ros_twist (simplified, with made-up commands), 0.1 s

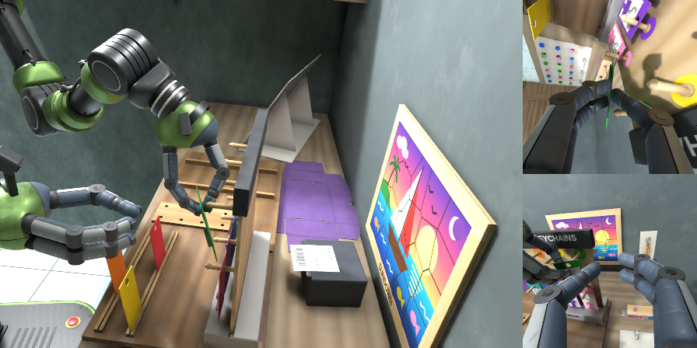R 481 -460 321, 100 -3 -8, -3 -100 0, 22, tips 0 -20 145, 12 19 147, -12 19 146. L 572 -349 268, 20 -49 -85, 98 8 18, 0, tips 0 8 145, 12 -6 147, -12 -6 147. Base. Camera 565 -845 614, 16 85 -50, 99 -13 9

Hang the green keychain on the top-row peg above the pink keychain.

right_twist: {linear: {x: 0.000, y: 0.000, z: 0.000}, angular: {x: 0.00, y: 0.00, z: 0.00}}
right_gripper: {position: 0.022}
right_thumb: {thumb_x: 0.000, thumb_y: 0.000, thumb_z: 0.000}
right_index: {index_x: 0.000, index_y: 0.000, index_z: 0.000}
right_middle: {middle_x: 0.000, middle_y: 0.000, middle_z: 0.000}
left_twist: {linear: {x: 0.028, y: -0.009, z: -0.009}, angular: {x: 0.00, y: 0.00, z: 0.00}}
left_gripper: {position: 0.000}
left_thumb: {thumb_x: 0.000, thumb_y: 0.000, thumb_z: 0.000}
left_index: {index_x: 0.000, index_y: 0.000, index_z: 0.000}
left_middle: {middle_x: 0.000, middle_y: 0.000, middle_z: 0.000}
cmd_vel: {linear: {x: 0.000, y: 0.000}, angular: {z: 0.00}}
